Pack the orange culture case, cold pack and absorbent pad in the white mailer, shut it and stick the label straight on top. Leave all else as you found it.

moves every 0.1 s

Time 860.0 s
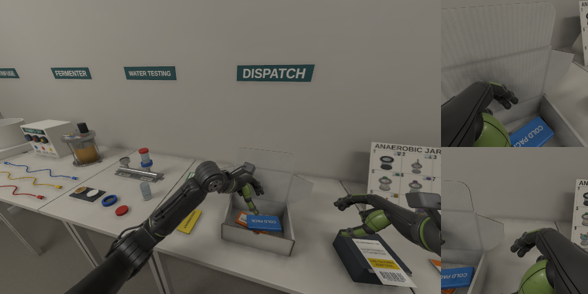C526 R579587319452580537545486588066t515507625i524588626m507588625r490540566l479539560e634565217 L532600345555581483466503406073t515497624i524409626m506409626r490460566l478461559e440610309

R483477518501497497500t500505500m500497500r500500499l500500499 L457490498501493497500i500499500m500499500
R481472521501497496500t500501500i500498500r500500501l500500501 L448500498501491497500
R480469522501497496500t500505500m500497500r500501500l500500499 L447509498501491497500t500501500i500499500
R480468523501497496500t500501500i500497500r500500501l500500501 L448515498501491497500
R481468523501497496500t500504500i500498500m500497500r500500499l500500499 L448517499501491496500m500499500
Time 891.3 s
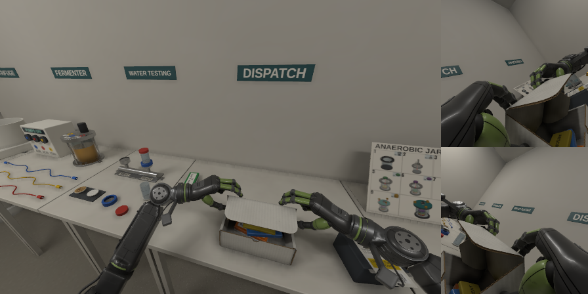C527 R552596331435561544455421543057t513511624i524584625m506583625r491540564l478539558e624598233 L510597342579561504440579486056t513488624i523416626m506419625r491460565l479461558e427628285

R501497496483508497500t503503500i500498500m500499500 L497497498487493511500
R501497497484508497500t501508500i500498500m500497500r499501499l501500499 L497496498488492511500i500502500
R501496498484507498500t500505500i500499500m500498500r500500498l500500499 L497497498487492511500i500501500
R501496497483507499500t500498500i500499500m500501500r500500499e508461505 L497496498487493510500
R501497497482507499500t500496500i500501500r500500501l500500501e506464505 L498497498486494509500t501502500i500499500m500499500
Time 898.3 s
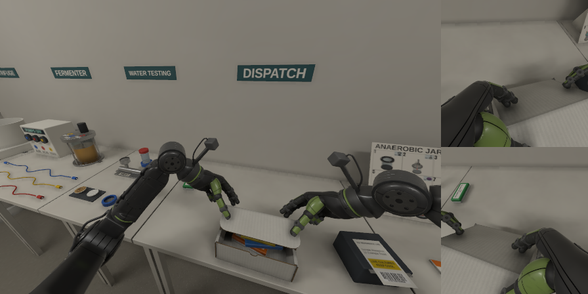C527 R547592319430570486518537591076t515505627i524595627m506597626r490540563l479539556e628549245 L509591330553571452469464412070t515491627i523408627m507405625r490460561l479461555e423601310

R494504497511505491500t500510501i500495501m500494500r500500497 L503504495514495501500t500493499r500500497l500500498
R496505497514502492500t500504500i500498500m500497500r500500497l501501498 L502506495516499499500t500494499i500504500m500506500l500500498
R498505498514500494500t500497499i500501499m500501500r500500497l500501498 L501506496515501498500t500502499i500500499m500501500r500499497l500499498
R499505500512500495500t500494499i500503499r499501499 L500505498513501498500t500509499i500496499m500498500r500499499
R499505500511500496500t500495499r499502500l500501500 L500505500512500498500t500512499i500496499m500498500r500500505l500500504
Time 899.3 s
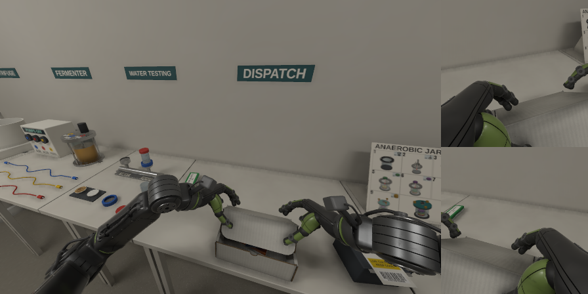C526 R546598321443580518524495597077t516503626i524595627m506595626r490542560l479540554e630553243 L510597330559580488470508405063t516491625i523412626m507413625r491460563l479461557e415608301

R500504499508500498500 L499504500508501497500t499494500i500503500r499499498l500499498
R500502500507500498500t499502500i500499500m500499500r500500501 L499504500507500498500i500503500m500503500
Rt500504500i500498501m500498500r501500500 L500502500t499494499i500503500m500503499
Rt500505500m500497500r500500499 Lt498503500m499500500r500501505l500501504
Rt499501500i500499500m500499500r500500499 Lt498506500m500499500
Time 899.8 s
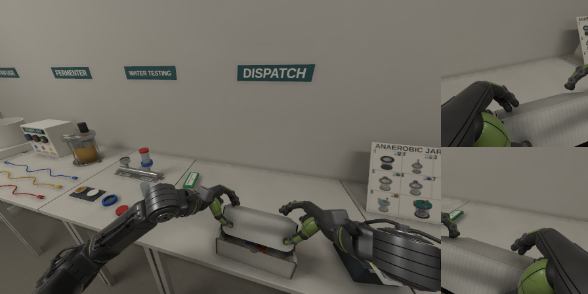C526 R546598321445580524523487596071t516506626i523592627m506593626r490541560l479540554e630555242 L510598331561579494469516406057t516488625i523416626m506416625r490460564l479461558e412610298

Rt499500499r499500500 Lt498507500r500501503
Rt499500499r500500501 Lt499503499r500500501
Rl500500501 Lt500500499
Rt499503500i500498500m500498500 Lt500497500m500501500
R500500499t499504500 Lt500493501i500503500m500504500r500500498l501500498
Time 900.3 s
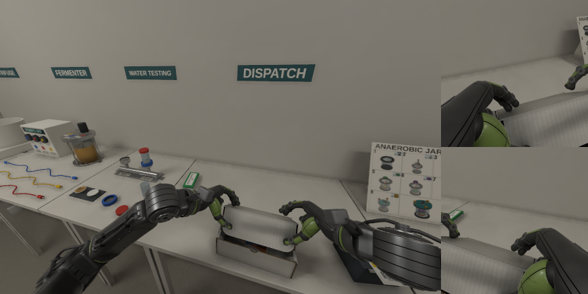C526 R546598321445580524523487596072t516504625i523591626m506592626r490541561l478540555e630555242 L510598331561579494470516406060t515491624i523416626m507415625r490460566l478461559e413610298

Li500502500m500503500r500500497
Rt499504500i500498500m500498500 Lt500496500i500502500m500503500r500500497l501500497
Rt499504500 Lr500500497
Rt499504500i500498500m500498500 Lt500499500r500499498l500499498
Rt499504500i500498500m500498500
Rt499504500 Lt500501500i500499500m500502500r500499500
Rt499505499i500498499m500498499 Lr500500501l500500501
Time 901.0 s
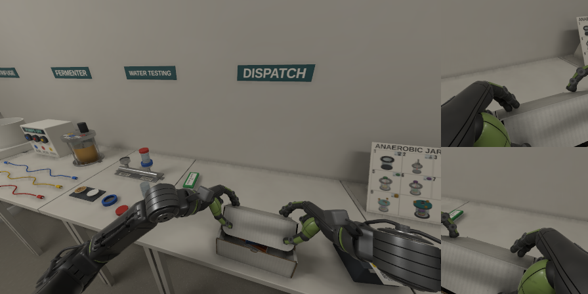C526 R546598321445580524523487596065t516508625i523587626m506588626r490541561l478540555e630555242 L510598331561579494470516406057t515489625i523418626m507416625r490459562l479460555e412610298

Lr500500502l500501502
Rt499505500i500497500m500497500
Rt499498500i500499500r500500503l500500502
R499501500503500500500t499503500m500499500r500499505l501499504 L500501499503501499500t500495500i500502500m499504500r500500501
R499503501507500499500t500509500i500498500m500497500r500499503l501499502 L501504501507501497500t500493499m499505499r500500499
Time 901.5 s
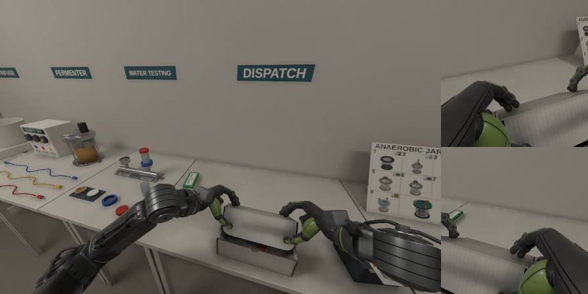C526 R546599321445579525523485596062t515508624i523585626m506586625r490541564l478540557e630556242 L510598331561579495469518407057t515489625i523418626m507416625r490459564l478461557e412611297

R499506501510499498500t500509500r500500499l501500500 L501506501510501496500t500493499i500503499l501499499
R499507500511499497500t500508500i500497500m500497500l500501498 L500507500511501496500t500493499i500503499m500505499r500500498
R498508498512499498500i500497500m500496500r500500498 L499509498511501495500i500504500m500505500l500499499
R498511497513499498500t500506499i500497499r500500498l500500498 L498511496511501495500t499495500m500505500l500500499
R498512494510500499500t500506499i500496499m500496499 L498513494508501496500t499495500i500503500m500505500
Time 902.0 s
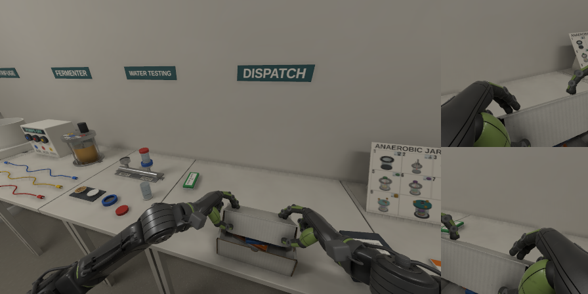C526 R546602321447575540521465591050t515516624i523580625m506582625r490541562l479540556e631565240 L510602331568573509470538413046t515483624i523423625m507421624r490459562l479460556e407616287

R497512492t500506499m500496499 L498513492t499495500i500503500m500505500r500499499
R497510493498500501500t500502500i500499500m500498500 L498511492497500501500t500498500i500501500m500503500
R497506494494500501500t500499500i500502500m500500501r500500501l500500501 L499507493493499503500t501501500i500498500m500500499r500500501
R498504494492501501500t500497500i500504500m500501500 L499504494491499504500t501502500i500497500m500500499r500501501
R498503494491501501500t500497500i500505501m500502500e498491505 L499503494491500504500t501504500i500495500m500499500
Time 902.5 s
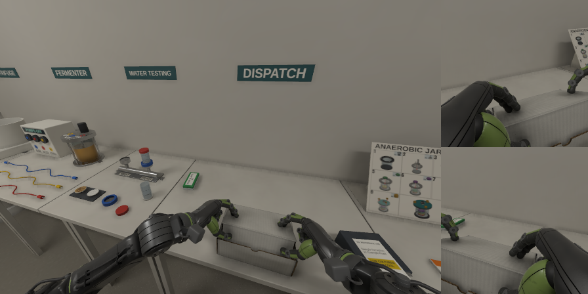C526 R545607318447575539522468592053t515515624i523580625m507585626r490541562l478540556e631568239 L509607327566575506470533411049t515484624i523423625m507417625r490459562l479460556e406618283

R498504494491501501500t500499500i500502500m500499499e500490504 L498504494492500504500t500501500i500498500m499502500
R497507493491500501500t500497500i500503500m499501500e498493505 L498507494492499504500t500503500i500497500m499500500
R497511493492500502500t501497500i500503500m499501500e500496503 L498511494492499503500t500505500i500495500m499498500r500500501l500500501
R498512495493500502500e500500502 L499512495493500503500i500495500m499497500r500500502l500500502
R499513497494500501500t500499500i500501500m499498500e500503502 L499512497494500502500
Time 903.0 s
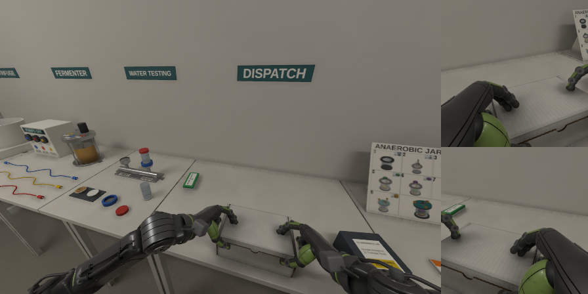C526 R544612314445579528523483596061t515511624i523585625m507590625r490541562l478540556e631566241 L508612324561579495469518407059t515489624i523417625m506414625r490460563l478460557e407617285

R499511498495500501500e499502503 L499509499495500502500r500500502l500500502
R499508498496500501500m499496500 L499507499496500502500m500502500r500500502
L500503499498500501500m500502501
Rm499494500 L500503500l500501501
Lm499504501
Rm498493501 Lm499504501
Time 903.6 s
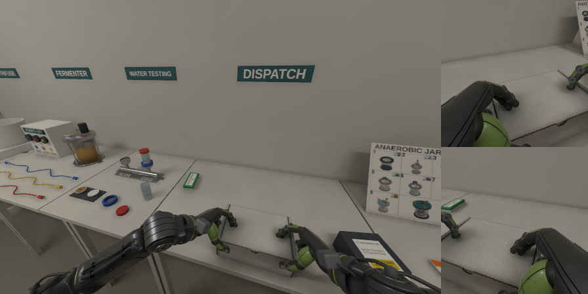C526 R544614314444579525523486596062t515511624i523585625m508591624r490541562l478540556e631566242 L508615324560579492469514406061t515490624i523416625m507413625r490460566l478461559e407617286

R499504499501500500500 L500503499502500499500t500501500i500499500m499503501l501500500
R499504498508499498500m497492501 L500503497508500497500
R499504497513499497500t500497500i500501500r500500502l500500501 L500503497513500495500t500502500i500498500m498501501
R499504497516499498500l500500502 L500502498516500494500
R501503502516498498500r500500502 L501502502516500494500
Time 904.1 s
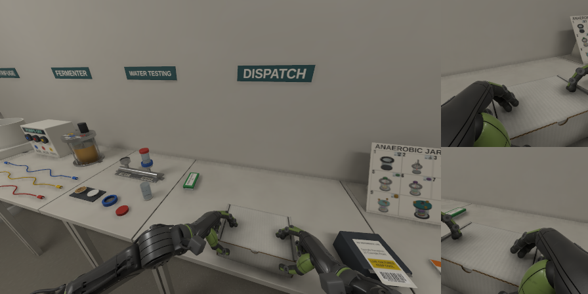C526 R544615314447575538522469592062t515509624i523586625m505586625r490541564l478540557e631573238 L508615324565576505471531410062t515492624i523414625m505415626r490460566l479461559e404620277

R503503508514499498500r500500502 L502502508513501494500m500499499
R504502515510499499500t500499500m500499500l501500501 L504502514508501496500m501499499
R504500518m501502500e498501506 L504500518503500498500
R506499520e498496509 L505499520501500499500
R506499521m501503500l500499501e498497509 L505499521
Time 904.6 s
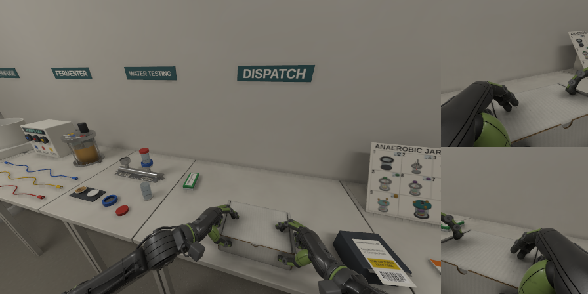C526 R546616322447570548519455587064t515507624i523586625m506585625r490541566l479540559e630577239 L511616332570570514472545415064t516493624i523414625m506414625r490460566l479461559e405621275

R506499519e498497508 L505499519t499499500
R505497517 L504497517
R502493510 L503493510
R500488500t499501500 L500488499t499499500
R498488494 L498488493
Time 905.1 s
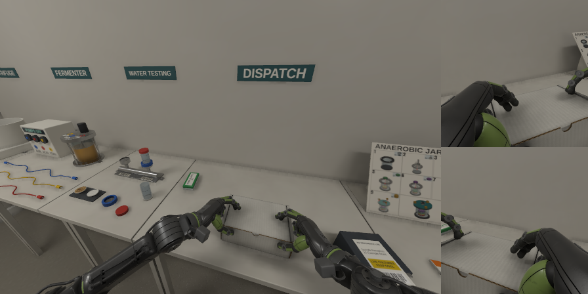C527 R548614328447570547519456587064t515507624i523586625m506586625r490541566l479539560e630575241 L512613338570570514472545415064t515493624i523414625m506414625r490460566l479461559e407620281

R499493494
hold
hold
R499499500
hold
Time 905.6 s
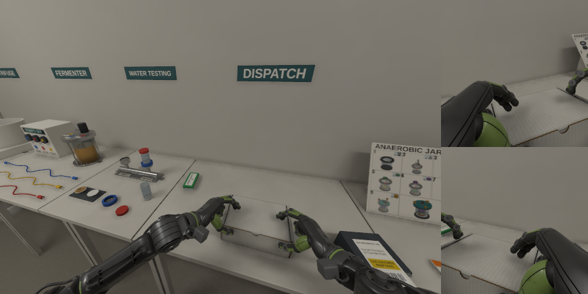C526 R547612327447570548520455587064t515507624i523586625m506586625r490541566l479539560e630574241 L512612337570570514472545415064t515493624i523414625m506414625r490460566l479461559e407620281

R499497499 L499497499
R500491499 L500491499
R501483500t500501500i500499500 L500485500t500499500i500501500
R504477501502500500500t501506500i500497500m500497500l500500499 L501485504497503502500t501494500i500503500m500503500
R510476504505500499500t500505500i500496500m500495500l500501500 L501489509494506505500t500496500i500504500m500504500
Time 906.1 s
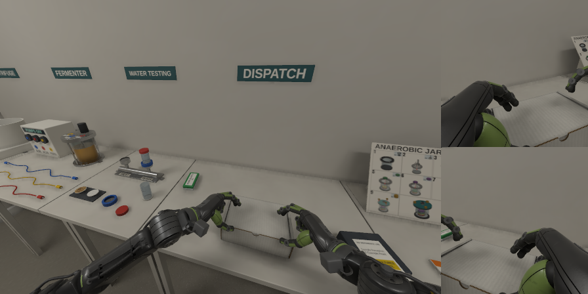C526 R548606328447570548520455587061t515509624i523585625m506586625r490541566l479539560e631571240 L512608338569571512471543415061t515491624i523415625m506415625r490460566l479461559e407617285

R522483509509500498500t500505500m500497500 L502493512492508506500t500495500m500503500
R533492512513500497500i500496500m500496500e505507477 L502496513491508506500i500504500m500504500
R538501508516501496500t500505500m500498500e504513474 L502497513490508507500t500495500m500502500
R538506500517502495500t500503500i500496500m500496500 L502497513490509507500t500497500i500504500m500504500
R533511484516503493500t500504500 L502497512491509506500t500496500
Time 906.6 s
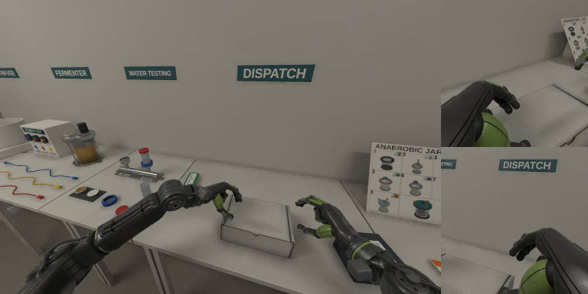C527 R565603332452559565517434573049t515516624i523579625m506580625r490541566l478540560e633575228 L513606344560579489453524415049t515484624i523421625m506420625r490460566l479461559e409606299

R528513470515505492500t500501500i500497500m500496500l500499500 L502498512491509506500i500504500m500504500
R521513459513506492500t500504500 L502498512491509506500t500497500i500502500m500502500
R516513454511506492500t500501500i500498500m500497500 L503498513491509507500t501492499i500504500m500504499r500500498l500500498
R516511453510506493500t500505500i500498500l501500499 L503498513491508507500t500499500i500501500m500501500r499500500l500500501
R519510454508507492500t500501500i500498500m500498500l501500500 L503498512491508506500t500494499i500504499m500504499r500500499l500500499
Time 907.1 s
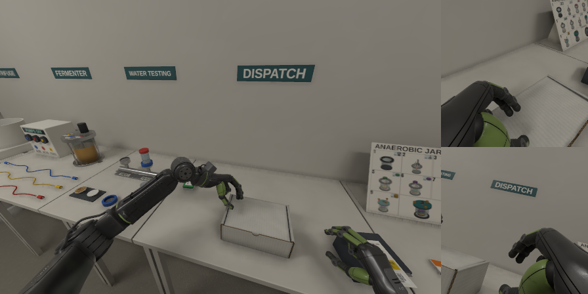C526 R578610313468548581514417555041t515519624i523576625m506575625r490541566l478539560e633574208 L514606350546582466438503422038t516478624i523425625m506425625r490460565l479461558e418599309

R523510456507508491500t500504500i500498500m500498500 L502498511492507506500t500501500i500501500m500500501r500500501l500500501
R528508459507509491500t500499500i501500500m501500500 L501498509493506505500t500495499i500503500m500502500r500500499l500500499
R532507463507510491500t500504500i500498500m500498500l500500499 L501499505496504503500t500501501m500502501r500500501l500500501
R535506467506510491500t499500500i501500500m500499500l500501500 Lt500497500m500503499
R535504471505510491500t500505499i500498499m500497499r500500499l500500499 Lt500502501i500499500m501500500
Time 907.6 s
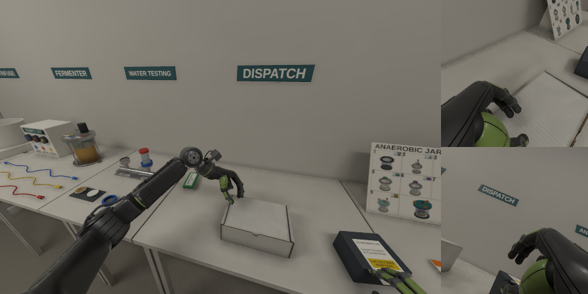C526 R595615292490541590509410542035t515523624i524574625m506573625r490541566l479539559e632565196 L515605354537581454431490429032t515476624i523429625m506428625r490460566l479461559e426594315

R533503475504509491500t500499500i500499500m500499500r500499500l500500501 L498499499i500500501m500501500
R526502482503507493500i500499500
R518501488502505496500r500500501 Li500501500
R508500494501503498500
R502500498
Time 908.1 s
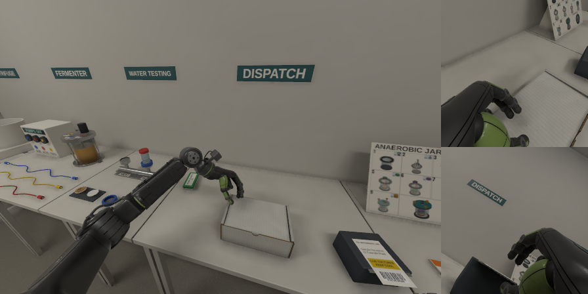C526 R608616284504537593504407537035t515522624i524572625m506572625r490540566l479539560e631561193 L515605354537581454431491428033t515477625i523429625m506429625r490460566l479461559e426594315

hold
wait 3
R498499500 L498499500
R497499501
hold
R499498500
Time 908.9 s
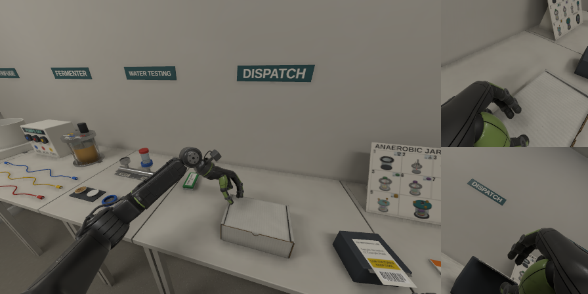C526 R608616284504537593504407537035t515522624i524572625m506572625r490540566l479539560e631561194 L515606354537581454431491428033t515477625i523429625m506429625r490460566l479461559e425594315

hold
hold
R500500509i500499500m500499500
R501501518t500502500i500497500m500497500
R501501522t500505499i499499500m500498499r500500499l500500499
R501501521t500504500i500497500m500496500r499500500
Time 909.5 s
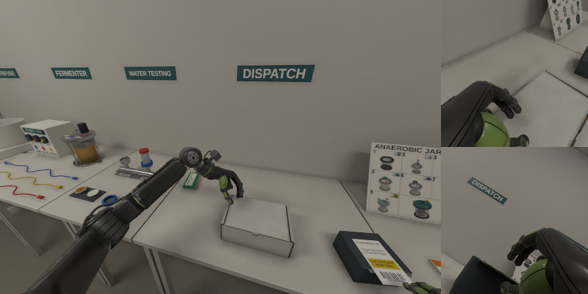C526 R608617290504537593504407537031t515524624i524570625m506570625r490540566l479539560e632564196 L515605354537581454431491428033t515477625i523429625m506429625r490460566l479461559e425594315

R501500518t500502500i500499500m500499500
R501500514t501506499i500497499m500497499r500500498l500500499
R500499507t500501500i499500500m500499500r501500500l501500500
Rt500505499i500498500m500497500r500500499l501500499
Rt500499501i500502501m500501501r500500501l500500501
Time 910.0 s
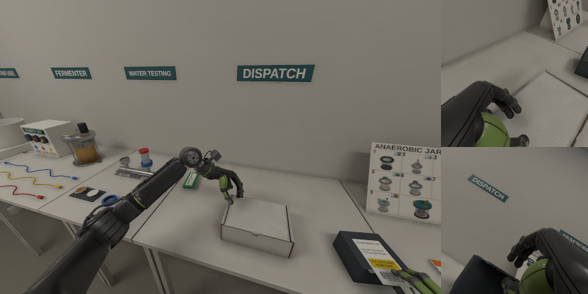C526 R609617297504537593504407537022t515530624i523568625m506566625r490540565l479539559e632568198 L515606354537581454431491428033t515477625i523429625m506429625r490460566l479461559e425594315

Rt500504499i500498500m500498499r500500499l500500499
Rt500500501i500496500m500498500r500500501l500500501
R499499500i500499500m500499500
Rt500504499i500499500m500498500r500500499l500500499
Rt500501500m500500501r499500500l501500500
Rt500505499i500497500m500498500r500500499l500500499
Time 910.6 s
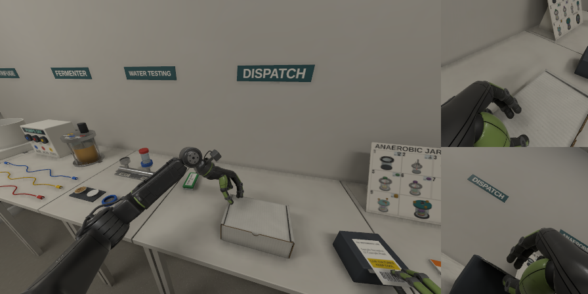C526 R609617297504537593504407537018t515532624i523566625m506564625r490540565l479539559e632568198 L515606354537581454431491428033t515477625i523429625m506429625r490460566l479461559e425594315

Rt500502501i500496500m500496500r500500501l500500501
Ri500496500m500495500
Rt500502500i500496500m500496500
Rt500503500i500496500m500495500
Ri500496500
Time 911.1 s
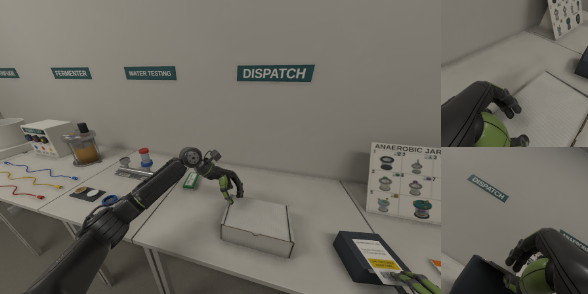C526 R609617297504537593504407537007t516536624i523559625m506557625r490540566l479539560e632568198 L515606354537581454431491428033t515477625i523429625m506429625r490460566l479461559e425594315

Rt499500500i500499500m501500500
Rt500505498i500497499m500498499r500500499l500500499
Rt500501500i500498500m500499500r500501500l501500500
Rt500504499m500498499r500500499
Rt501507498i499497499m500496499r500500497l500501498
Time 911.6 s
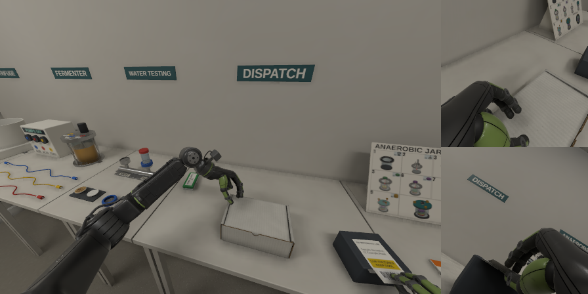C526 R609617297504537593504407537001t515540623i523556625m507555624r490540565l479539559e632568198 L515606354537581454431491428033t515477625i523429625m506429625r490460566l479461559e425594315

Rt500502501i500496501m500496501r500500501l500500501
R499497499i500497500m500501500l500500501
R499494499t500500499i500501499m500500499r500500502
R498488500t501507497i500500498m499498498r500500498l500500498
R498481499t501511495i499497498m499495498r500500497
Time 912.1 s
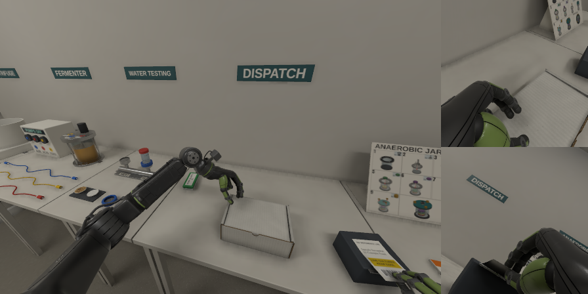C527 R609614297504537593504407537000t515541623i523555624m506554624r490540565l479539559e632566197 L515606354537581454431491428033t515477625i523429625m506429625r490460566l479461559e425594314

R497475501t501511496i499495499m499494498r500500497l501500497
R497471506r500500497l501501497
R495470515i499494498r500500497
R494470521m500495498r500500497l500500498
R495475520r500500497l500500498
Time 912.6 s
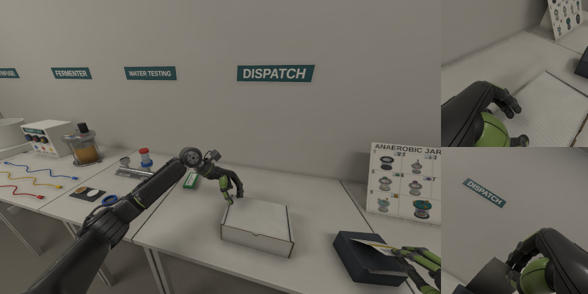C526 R607599304504537593504407537000t515542623i523554625m506553624r490540560l479540555e631561194 L515606354537581454431491428033t515477625i523429625m506429625r490460566l479461559e425594315

R496482514l500500498
R497489507r500501497l500501498
Rl500501498
hold
Rr499501499l500501499
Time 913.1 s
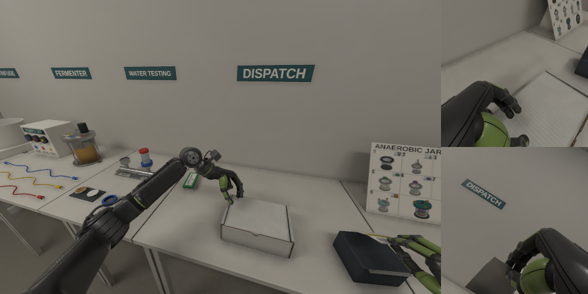C526 R607596307504537593503407537000t515542623i523554625m506553625r490541557l478541552e631561195 L515606354537581454431491428033t515477625i523429625m506429625r490460566l479461559e425594315

hold
hold
R490498505500502500500r500502499
R480497511499503500500
R468496518499505500500
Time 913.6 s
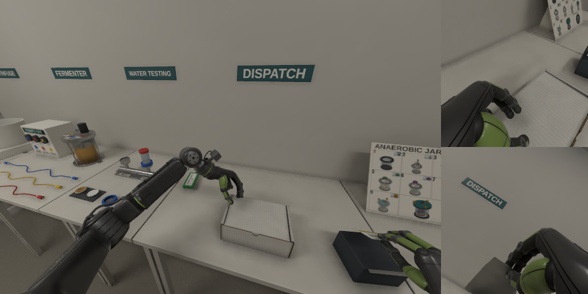C526 R601596310507538592505408538000t515542623i523554625m506553625r490543556l478542551e632564197 L515605354537581454431491428033t515477625i523429625m506429625r490460566l479461559e425594315

R459495523499507500500e505533540
R454495525499507500500e502537552
R451495525499506500500
R451496523499505500500
R450495522499504500500
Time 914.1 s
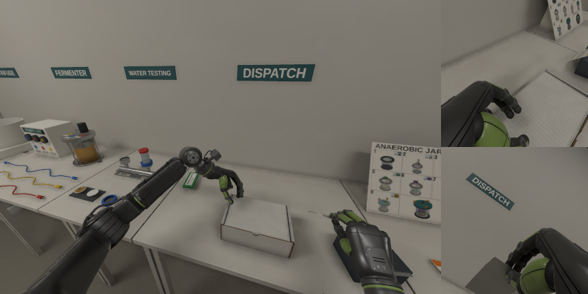C527 R577593323517540590510408539000t515542623i523554625m506553625r490543556l478542551e631583224 L515605354537581454431491428033t515477625i523429625m506429625r490460566l479461559e426594314

R449496521499504500500e474534565
R449497520
R448497518500501499500
R448498516e460524550
R448498515e457518547
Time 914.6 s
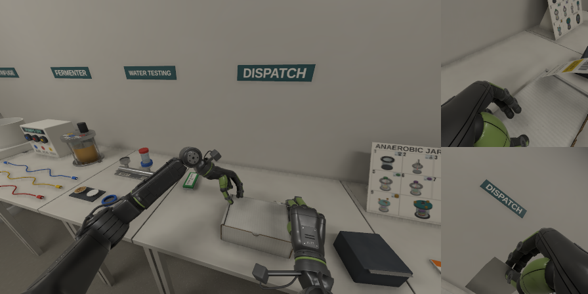C527 R550593333520541589511409539000t515542623i523554625m506553625r490543556l478542551e614600255 L515605354537581454431491428033t515477625i523429625m506429625r490460566l479461559e426594314

R449498514e455515541
R454502513e457513532
R462507510e464511522
R477514504e478510509
R492519498e492510497
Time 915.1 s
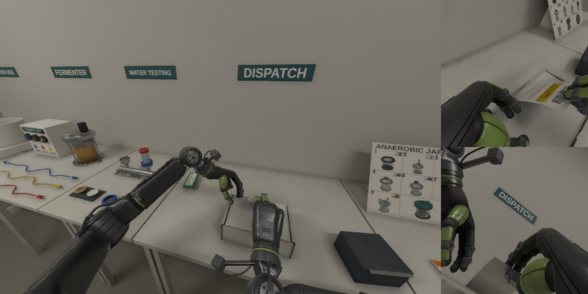C527 R531597338520541589511409539000t515542623i523554625m506553625r490543556l478542551e595607270 L515605354537581454431491428033t515477625i523429625m506429625r490460566l479461560e426594314

R499519493e498509493
R499516491e499508494
R498515491e499507494
R498516492e498507494
R499515494t500509497i499494498m500494497
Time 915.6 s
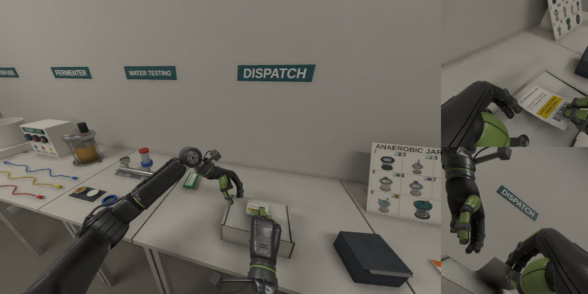C527 R530607334520541589511409539000t515542623i523554625m506553624r490543556l478542551e594611266 L515605354537581454431491428033t515477625i523429625m506429625r490460566l479461559e426594314

R500513495
R500507497
hold
hold
hold
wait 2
